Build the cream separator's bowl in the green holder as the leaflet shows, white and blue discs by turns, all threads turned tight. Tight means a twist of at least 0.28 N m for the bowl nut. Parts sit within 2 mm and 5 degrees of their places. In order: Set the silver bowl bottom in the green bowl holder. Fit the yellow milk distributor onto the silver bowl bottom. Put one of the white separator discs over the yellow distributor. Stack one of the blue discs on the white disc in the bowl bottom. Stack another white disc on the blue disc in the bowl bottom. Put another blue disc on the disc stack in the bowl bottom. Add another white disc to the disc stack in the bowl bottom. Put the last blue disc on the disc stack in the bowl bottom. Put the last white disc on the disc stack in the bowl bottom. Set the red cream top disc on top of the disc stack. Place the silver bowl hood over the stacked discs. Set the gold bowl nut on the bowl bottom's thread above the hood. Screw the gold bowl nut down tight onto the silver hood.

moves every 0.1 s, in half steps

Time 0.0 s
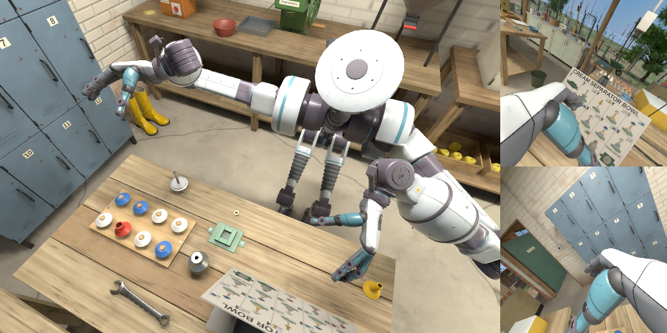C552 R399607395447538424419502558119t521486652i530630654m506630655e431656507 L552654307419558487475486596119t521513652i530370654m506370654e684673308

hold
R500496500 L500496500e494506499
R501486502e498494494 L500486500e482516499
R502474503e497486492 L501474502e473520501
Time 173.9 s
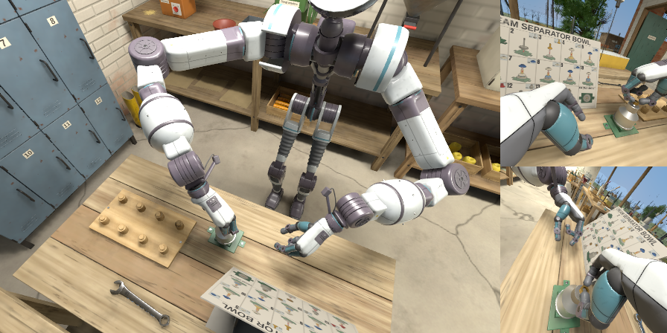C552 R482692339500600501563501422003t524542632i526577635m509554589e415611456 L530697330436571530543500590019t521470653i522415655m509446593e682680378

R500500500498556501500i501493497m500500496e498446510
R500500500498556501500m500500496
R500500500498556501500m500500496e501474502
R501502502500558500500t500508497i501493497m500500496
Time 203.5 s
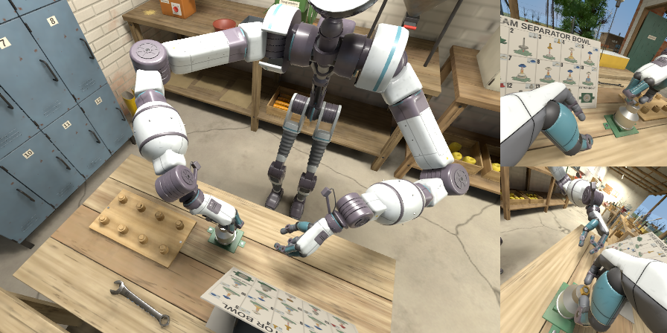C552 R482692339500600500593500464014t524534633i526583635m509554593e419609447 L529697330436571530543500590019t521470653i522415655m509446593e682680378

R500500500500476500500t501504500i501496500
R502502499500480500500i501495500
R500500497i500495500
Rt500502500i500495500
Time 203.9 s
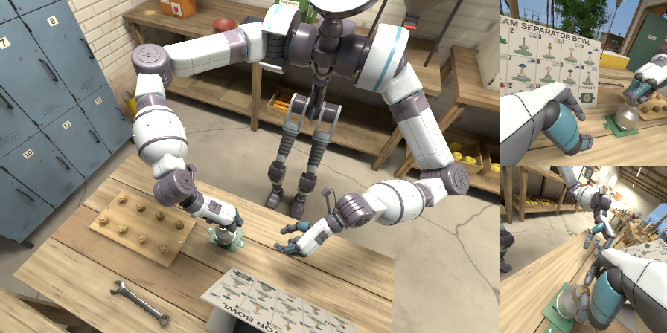C552 R483693339500600500597500476008t524537633i526578635m509554593e420611445 L529697329436571530543500590019t521470653i522415655m509446593e682680378

Ri500501500
Rt500502501i500501500
R498502501500502500500t500503501
R500502500500514500500t500504500e495490509
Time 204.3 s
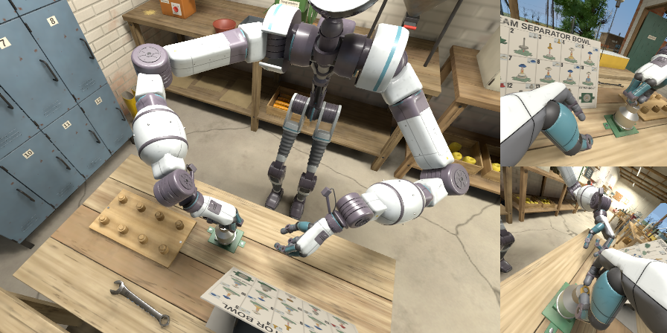C552 R482693339500600500597500475006t524540634i526579635m509554593e420611445 L530697330436571530543500590019t521470653i522415655m509446593e682680378

R500500500500530500500t500504500
R498498501500552500500t500504500
R498498501500566500500t500501499i500497499e484456540
R500498500498566501500t501503497i501494497m500500496
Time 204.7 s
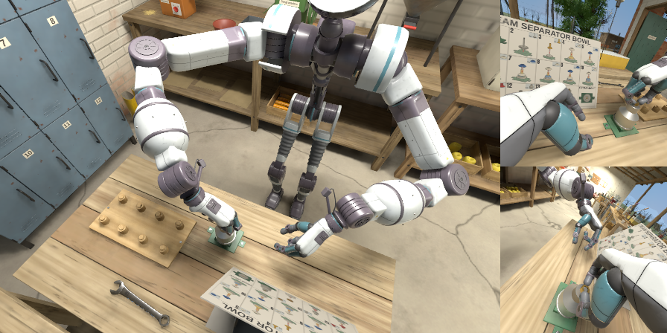C552 R482693339500600501584501446004t524543634i526579636m509554593e418606451 L529697330436571530543500590019t521470653i522415655m509446593e682680378

R502498499497560500500t501506496i502491496e497436521
R502498499497554500500m500500496
R500498500499552498500m500500496
R500498500500550500500m500500496e507452502
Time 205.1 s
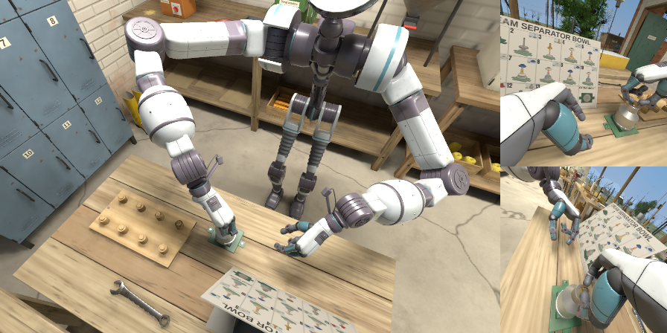C552 R482693339501600501557500418003t525542633i527577635m509555587e418593453 L529697330436571530543500590019t521470653i522415655m509446593e682680378

R500500500500548503500m500500496e501484504
R501502502500546503500t501507497m500500496e492516512
R500502500500546500500e486542517
R498502501500554500500m500500496e486562514
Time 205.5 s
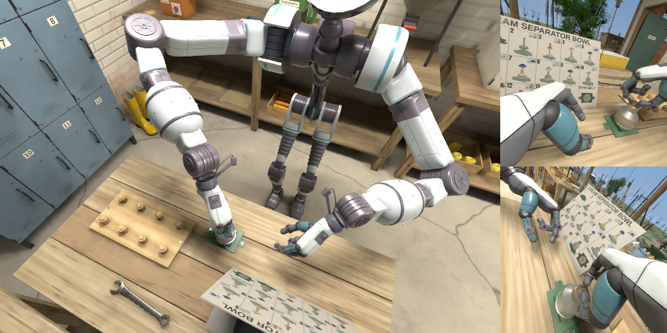C552 R482692340500600501528501404003t525542633i527577635m509555582e417594455 L530697330436571530543500590019t521470653i522415655m509446593e682680378

R498502501500564503500
R498502501500574503500
R500502500500586503500i501493497m500501498
R500502500500596503500e524520441
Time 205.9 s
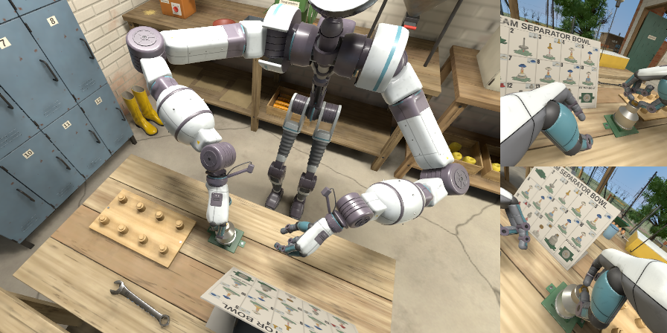C552 R482692340501600501479501402003t525542632i527577635m509555579e417603453 L530697330436571530543500590019t521470653i522415655m509446593e682680378

R502502499500602503500
R503502500500604503500e545510410
R503502500503604503500
R504502499503604503500e559516405
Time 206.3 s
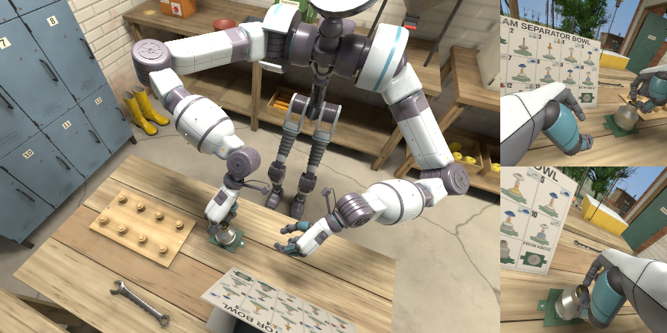C552 R483692340502600499420501440003t525542633i527576635m509556578e424606437 L529697330436571530543500590019t521470653i522415655m509446593e682680378

R504504499503604503500
R504504499505602503500e565514412
R506504501505594503500e566482419
R506502498504586502500e565452428
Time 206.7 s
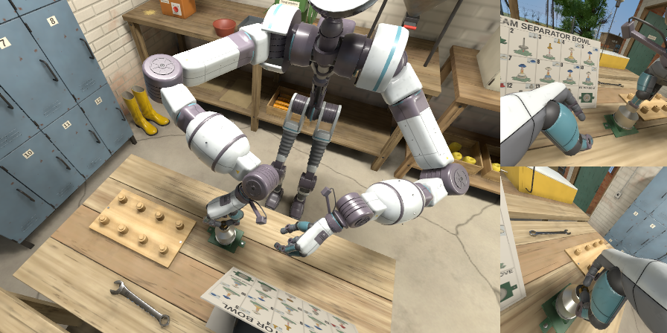C552 R483693340501600499400501505003t525542632i527576635m509556578e436607421 L529697330436571530543500590019t521470653i522415655m509446593e682680378

R503502497504566502500e553448448
R503502497503548500500e539460465
R502500499503526500500
hold
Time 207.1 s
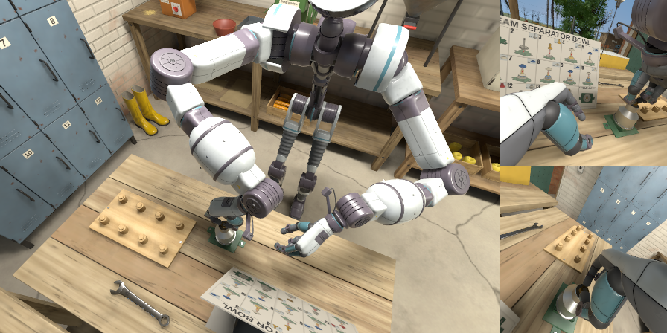C552 R483693340500600499408500540003t525543632i527577635m509556578e444600414 L530697330436571530543500590019t521470653i522415655m509446593e682680378

hold
hold
hold
Rt500504499i500495498
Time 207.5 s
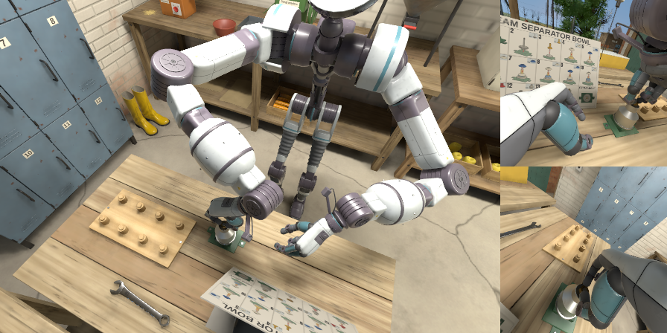C552 R483693340500600500408500540003t525543632i527577635m509556578e444600414 L530697330436571530543500590019t521470653i522415655m509446593e682680378

R500502500t500501500i500499500
R500502500502498499500t500499500i500501500
R500502500502494499500
R499502498500484500500t500498500i500502500
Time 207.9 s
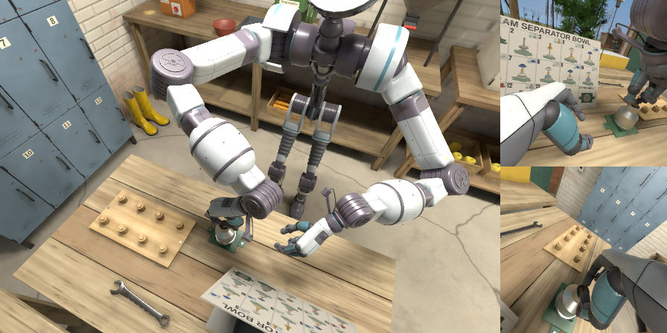C552 R484693340500600500407500537005t524542632i527578635m509556578e444600414 L530697330436571530543500590019t521470653i522415655m509446593e682680378

R499502498500470500500e492486509
R498500501500450500500t501495500i500505500
R497498503500430500500t500494501i499505500m500499506e471472534
R496498501499410498500t500494501i499503500m500498509e457466554
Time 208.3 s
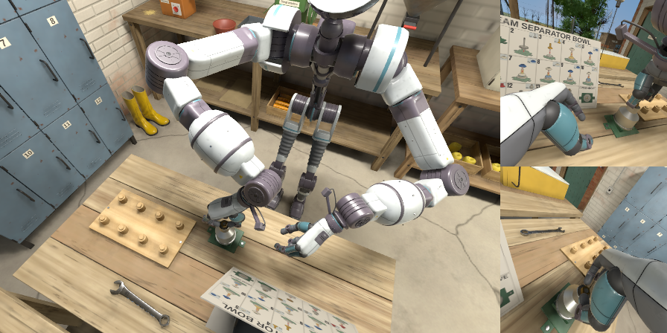C552 R483693340499600501400499499012t525536633i526583635m509555581e441596418 L530697329436571530543500590019t521470653i522415655m509446593e682680377

R496498501499396498500m500499511
R494498502499388498500m500500508e438474585
R494500502499386498500m500501505e436480595
R496500501499386496500e437482602
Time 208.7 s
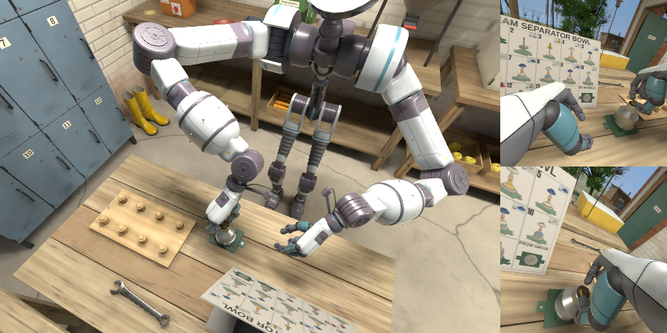C552 R482693340499600501429500430014t524534633i526583635m509554591e430590432 L529697330436571530543500590019t521470653i522415655m509446593e682680378

R497498500499388496500m500500502
R497500500497396497500e455494584
R496500498497406497500
R497498497499420496500e485478541
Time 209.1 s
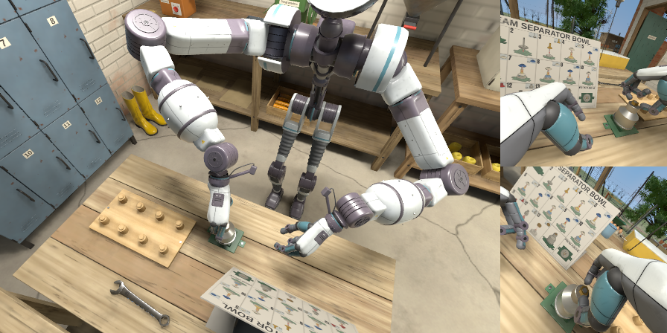C552 R482693340498600501491501400014t524534633i526583635m509554593e421588448 L529697330436571530543500590019t521470653i522415655m509446593e682680378

R500498497499440496500
R502498496499454496500e507468505 Le500498500
R502502499500460497500e515458493
R499498496500462497500
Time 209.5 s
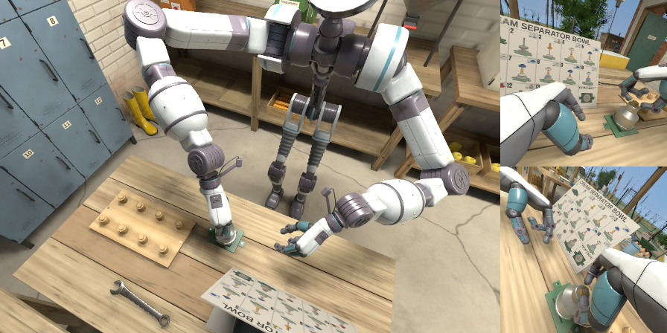C552 R482693340499600500525501403014t524534633i526583635m509554593e422581450 L529697330436571530543500590019t521470653i522415655m509446593e682680378

R499498498500464497500
R499500498500462500500e499508498
R499500498500462500500e477550516
R498502501502460499500e466584525
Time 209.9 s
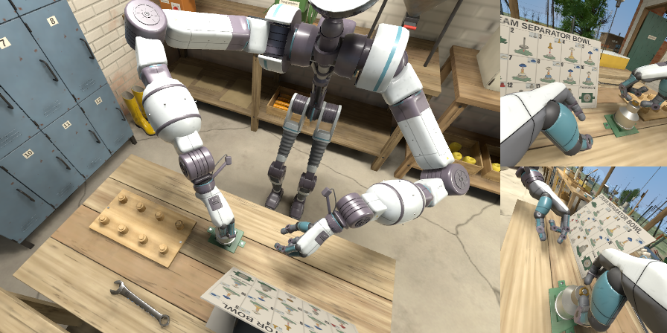C552 R482693339499600500549501413014t524534633i526583635m509554593e422582450 L530698330436571530543500590019t521470653i522415655m509446593e682680378

R498502501502460499500e468596524
R498500501500460497500
R500500500499460498500
R500500500500448500500
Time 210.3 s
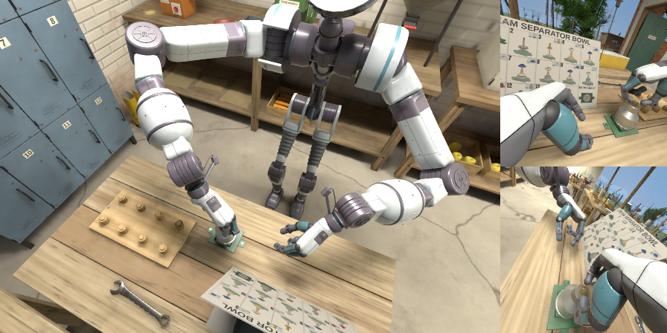C552 R482692339500600500571500430014t524534633i526583635m509554593e417598453 L529697330436571530543500590019t521470653i522415655m509446593e682680378

R501502502500434500500
R500502500500436497500e510552468
R499502498500452497500
R500500497500472500500
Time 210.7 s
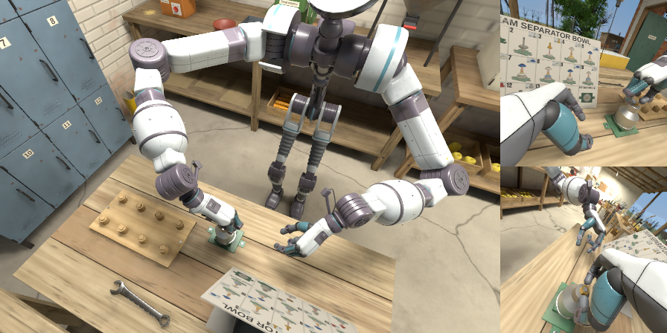C552 R482693339501600500591499460014t524534633i526583635m509554593e418609449 L529698330436571530543500590019t521470653i522415655m509446593e682680378

R503500500501488502500
R501500502
hold
hold
hold
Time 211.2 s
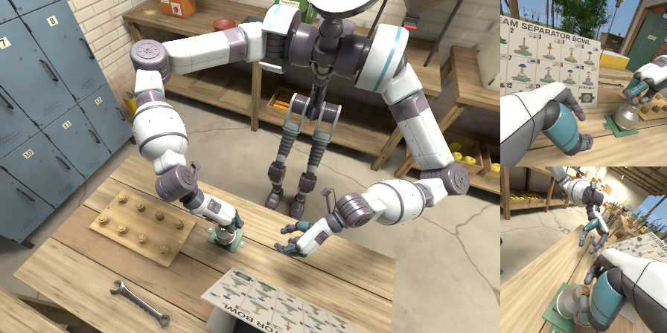C552 R482693339500600500593500464014t524534633i526583635m509554593e419609447 L529697330436571530543500590019t521470653i522415655m509446593e682680378

hold
R500500500500488500500i500499500
R500500500500478500500t500504500i501496500
R502502499500482500500t500505500i501495500
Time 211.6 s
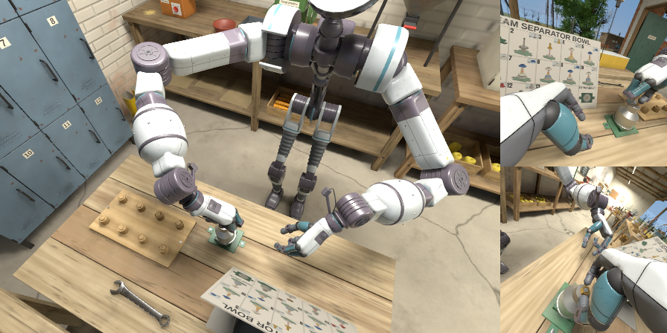C552 R482693339500600500596500473011t524536633i526580635m509554593e420611446 L530697330436571530543500590019t521470653i522415655m509446593e682680378

Ri501495500
R500500500i500495500
Ri499500500
Rt500501500i500501500
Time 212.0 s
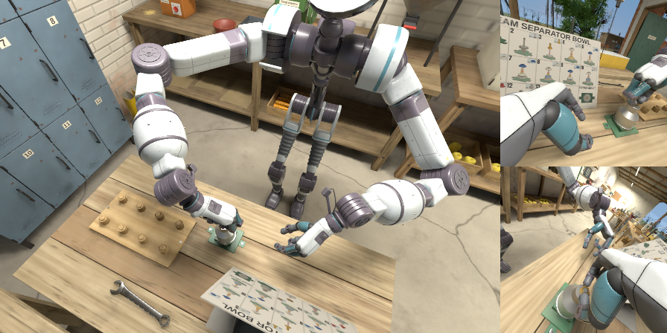C552 R483693339500600500597500474007t524539633i526578636m509554593e420611445 L530697330436571530543500590019t521470653i522415655m509446593e682680378

R498500501500502500500t500503500
R498500501500512500500t500504500
R500500500500528500500t500504500e491482520
R500500500500552500500t500504500
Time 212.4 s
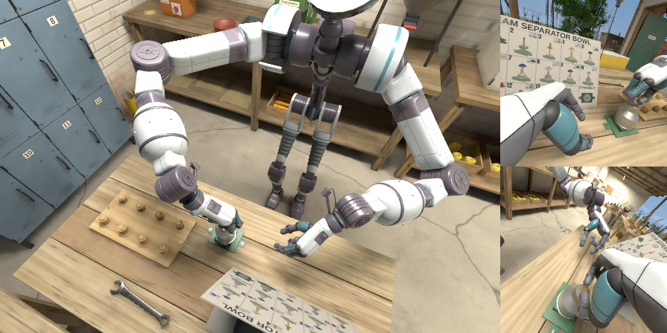C552 R482693339500600500592500462004t524542634i526579636m509554593e419610447 L529697329436571530543500590019t521470653i522415655m509446593e682680378

R500498500500568500500t500499499i500498499e485450538
R500500503500568500500t500503498i500495498m500500497
R500498500498558501500t500502498m500499496
R500500500498554501500m500499496e503434510
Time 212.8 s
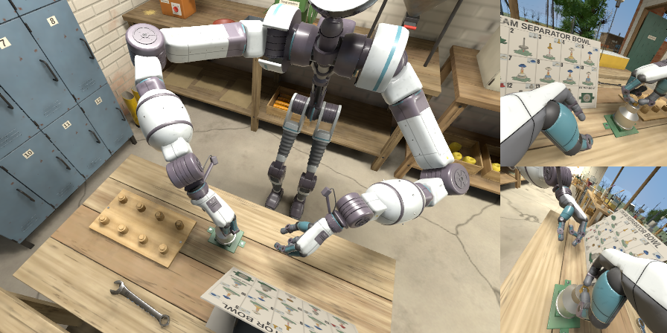C552 R482692339500600501567501426003t524542633i526577635m509554590e417599453 L530697330436571530543500590019t521470653i522415655m509446593e682680378

R500500500497552500500t501503498i501495498m500500496
R500500500497548500500t501505498m500500496e510444500
R500502500500546500500i501495498m500500496e503482503
R500502500501546502500t501506498m500500497e494518508
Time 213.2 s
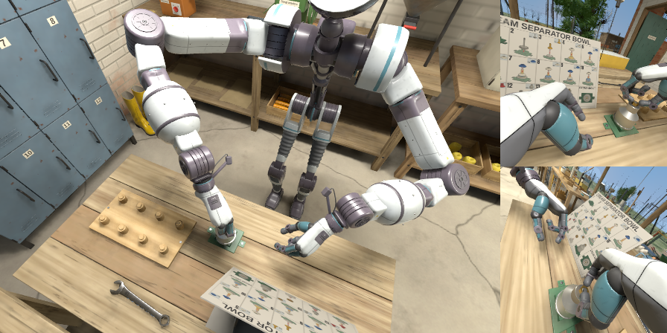C552 R482692340500600501539500408003t524542633i526577635m509554585e418589453 L530697330436571530543500590019t521470653i522415655m509446593e682680378

R500502500501546502500i501494498m500501497e486546514
R498504501501554502500t501507497i501493497m500501497e485568513
R498502501498566501500
R498502501498576501500t500508497i501492496m500501497
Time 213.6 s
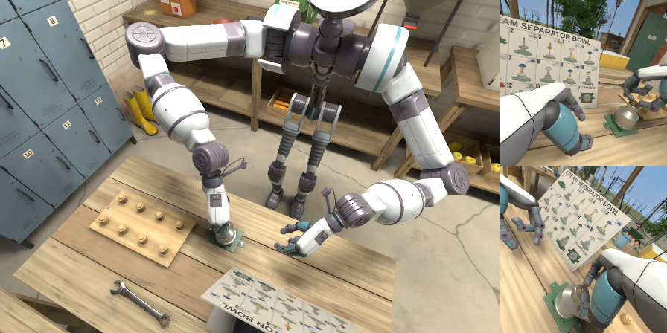C552 R482692340501600500500500400003t525542633i526577635m509555582e416600455 L529697330436571530543500590019t521470653i522415655m509446593e682680378

R500502500498586501500
R500502500500596503500e527518436
R501502502500602503500
R502502499503602503500e547510409
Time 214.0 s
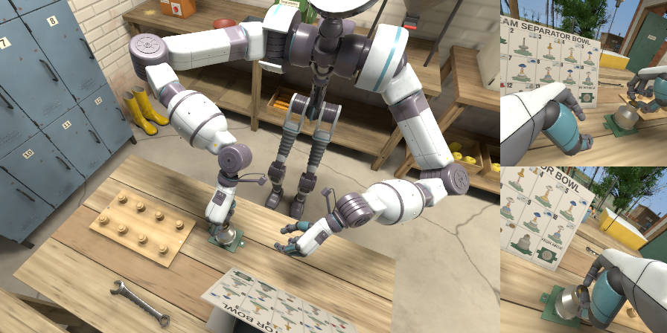C552 R483692340501600499439500421004t524542633i526577635m509556580e420604446 L530697330436571530543500590019t521470653i522415655m509446593e682680378

R502504499503602503500
R502502499503604503500e560516403
R504504502503604503500
R504504499505602503500e563514414
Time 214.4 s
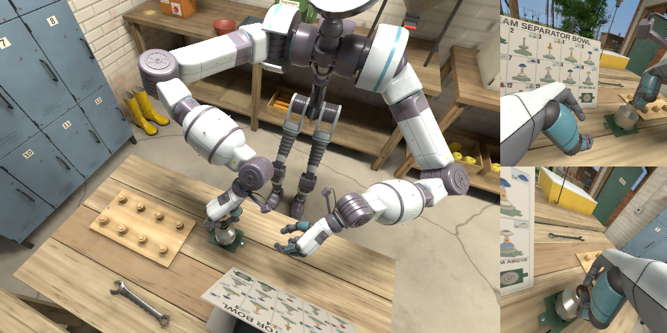C552 R483692340501600498402501480004t524542633i526577635m509556580e430608429 L530697330436571530543500590019t521470653i522415655m509446593e682680378

R504504499504594502500e567482418
R504504499504586502500e565450431
R504504499504566502500e555452447
R503502497506548501500e540462464
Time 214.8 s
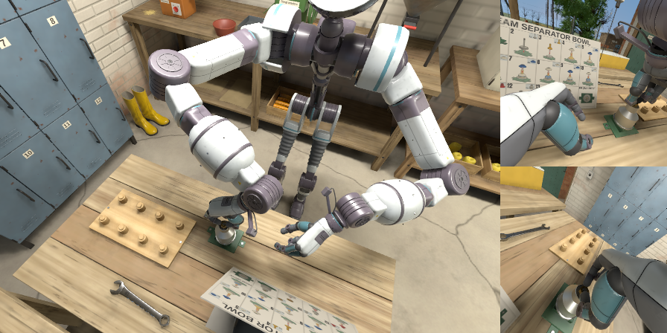C552 R483693340500600499406500533004t524542633i526577635m509556580e442601416 L530697330436571530543500590019t521470653i522415655m509446593e682680378

R502502499504526499500
hold
hold
hold
hold
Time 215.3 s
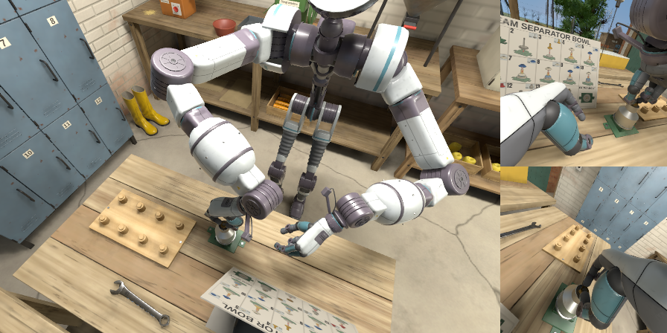C552 R483693340500600500408500540004t524542633i526577635m509556580e444599414 L530697330436571530543500590019t521470653i522415655m509446593e682680378

Rt501504498i501495498m500500499
Rt500501500i500499500m500500499
R502502499500498500500t500499500i500501500m500500501
R502502499500494500500m500500501
R500502500502484499500t500498500i500501500
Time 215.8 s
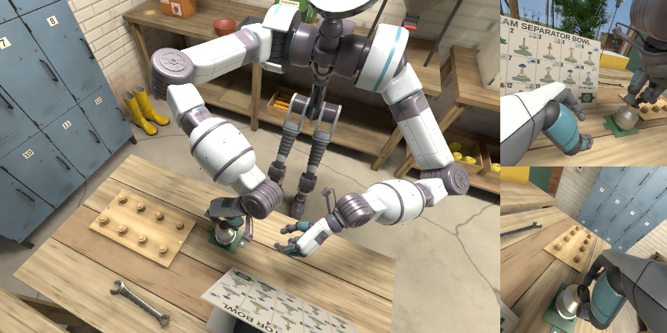C552 R484693340500600500408500539005t524542633i526578635m509556580e444599414 L529697330436571530543500590019t521470653i522415655m509446593e682680378

R498502501502470499500t500498500i500502500e490482513
R498500501500450500500t500495500i499505500
R498498501500430500500t500494500m500499506
R497500503500410500500m500499509e457472551
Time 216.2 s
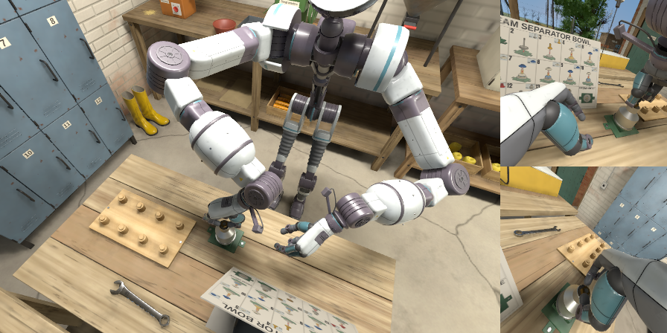C552 R483693340500600501400500507011t523537633i526582635m509555581e441595418 L530697330436571530543500590019t521470653i522415655m509446593e682680378

R494498502499396498500t501497500m500499509e443464573
R494500502499388498500m499500506
R496496501497386497500m499500504e436482595
R496500501499386496500e438490598
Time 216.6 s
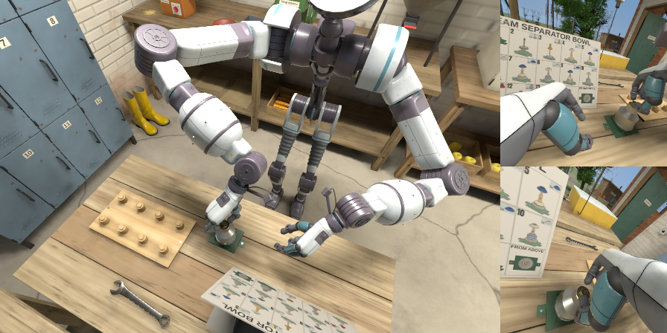C552 R483693340499600501422500437014t524534633i526583635m508554591e430590432 L530697330436571530543500590019t521470653i522415655m509446593e682680378

R496500501499388496500e442488600
R496500498497396497500m500500501
R499500498497406497500e470486564
R497500497499420496500
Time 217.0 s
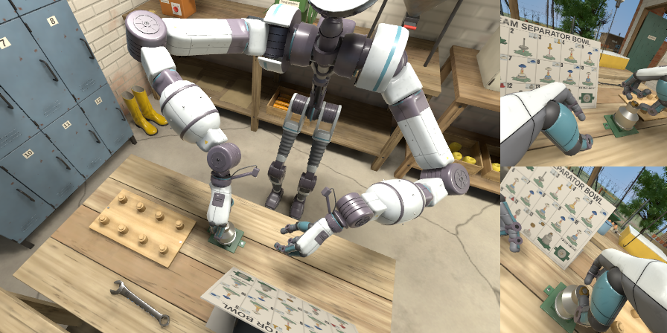C552 R482693340499600501484501401014t524534633i526583635m508554593e421587448 L529697330436571530543500590019t521470653i522415655m509446593e682680378

R500496497499440496500
R500498497499454496500e505470506 Le500500500
R502500499500462497500e516456492
R499498496499462498500
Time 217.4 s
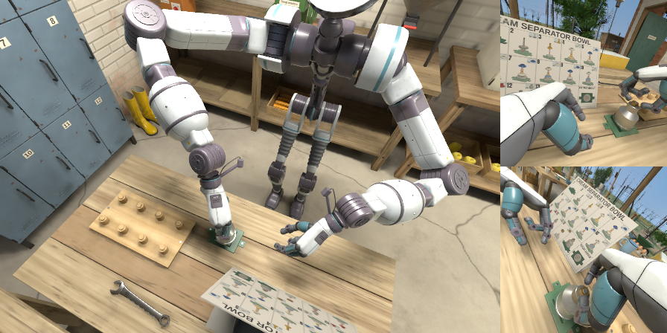C552 R482693340500600501521501402014t524534633i526583635m508554593e422581449 L529697330436571530543500590019t521470653i522415655m509446593e682680378

R499500498500464500500
R499500498502464499500e500498500
R500500500502462499500e480542514
R498502501502460499500e466582525 Le500500500
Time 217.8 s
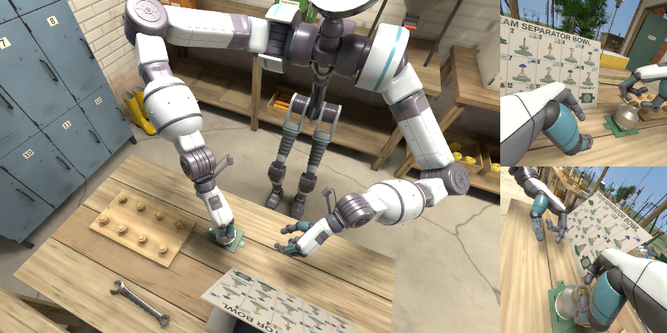C552 R482692339499600500545501411014t524534633i526583635m508554593e423580449 L530697329436571530543500590019t521470653i522415655m509446593e682680378

R498504501500460497500e465596527
R497500500500460497500e474590519
R499500498500460500500
R500498500500452500500
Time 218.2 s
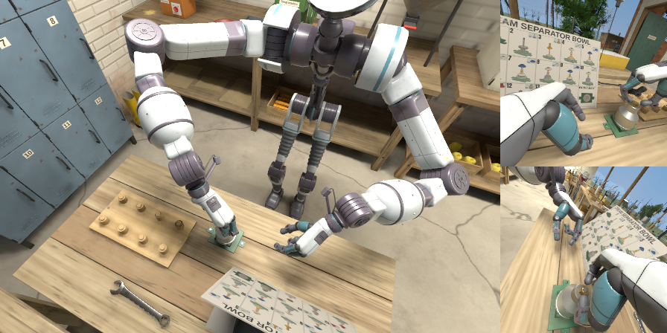C552 R482692339500600500568500426014t524534633i526583635m508554593e417597453 L529697330436571530543500590019t521470653i522415655m509446593e682680378

R501502502500438500500
R501502502500436497500e506556476
R500502500500448497500
R502500499500466500500
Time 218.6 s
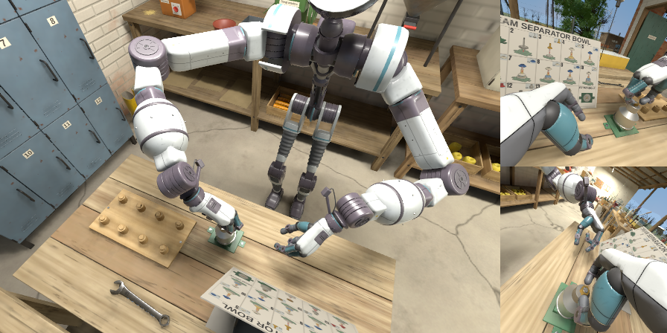C552 R482693339501600500591499458014t524534633i526583635m508554593e418608449 L529697330436571530543500590019t521470653i522415655m509446593e682680378

R502500499
hold
hold
hold
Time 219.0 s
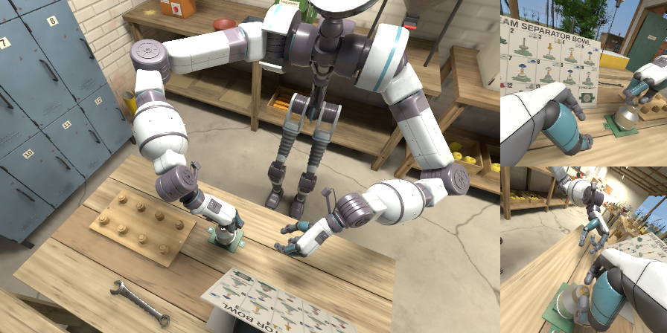C552 R482693339500600500594500465014t524534633i526583635m508554593e419609447 L530697330436571530543500590019t521470653i522415655m509446593e682680378

hold
hold
hold
R500500500500480500500t500503500i501496500
R500500500500462500500t500505500i501495500
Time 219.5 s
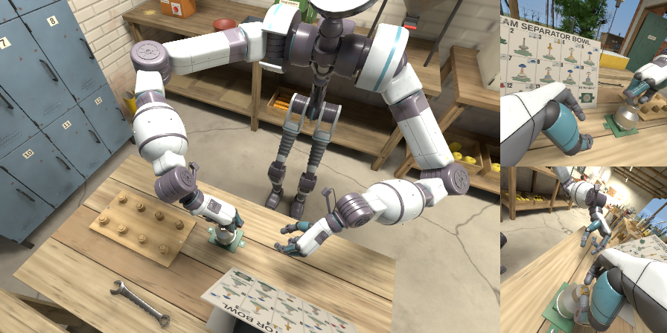C552 R482692339500600500595500468013t524535633i526582635m508554593e419610446 L530697330436571530543500590019t521470653i522415655m509446593e682680378

R502500499502468499500i501495500e514510473
Ri500495500
R500500500i500495500
Ri500500499
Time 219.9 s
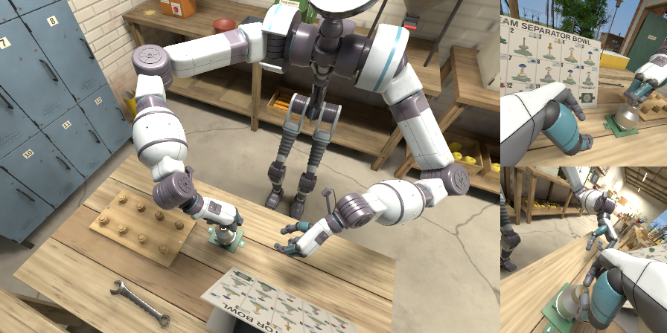C552 R483692339500600500598500482006t525539633i526576636m508554593e421611443 L530697329436571530543500590019t521470653i522415655m509446593e682680378

Rt500502500i500501499
Rt500503500
R500500500500512500500t500504500
R500500500500528500500t500504500
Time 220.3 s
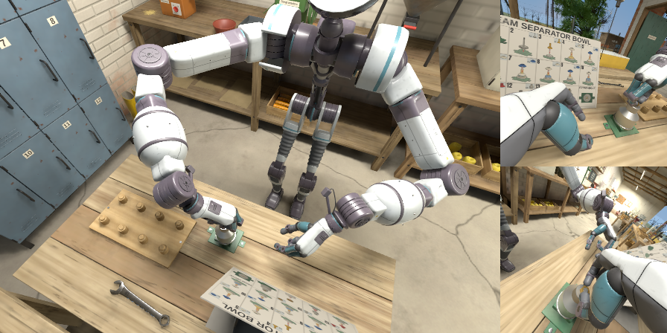C552 R483693339500600501597500477004t525542633i526578635m508554593e421611444 L529698329436571530543500590019t521470653i522415655m509446593e682680378

R498500501498552501500t499500500e481474539
R498500501498568501500t500501499i500498499m500500499
R498498501498570501500i501496499m500500497e485448538
R500498500499564498500t501503499m501499496
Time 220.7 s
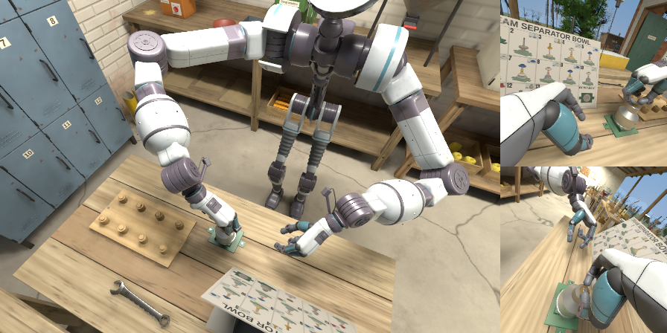C552 R482693339500600501578501438004t524542633i527578635m508554591e417604451 L530697330436571530543500590019t521470653i522415655m509446593e682680378

R500500500499560498500i501495498m501500496e500430518
R500500500498556501500t501505498m500500496
R500500500498550501500i501495498m500500496e513430497
R500500500498546501500t501506498i501494498m500500496e505464503
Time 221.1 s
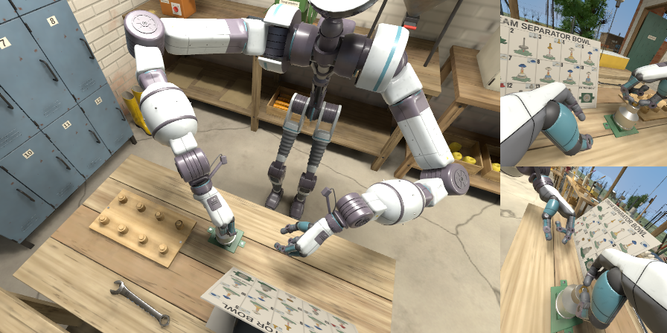C552 R482692340500600500550500413003t524542633i527577635m509554586e419590452 L530697330436571530543500590019t521470653i522415655m509446593e682680378

R498502501500544500500i501494497m500500496e496502508
R498502501500544500500t501507497i501493497m500500497e491530510
R498502501501552502500t501508497i501492497m500501497e483558517
R498504501500562503500e483586514
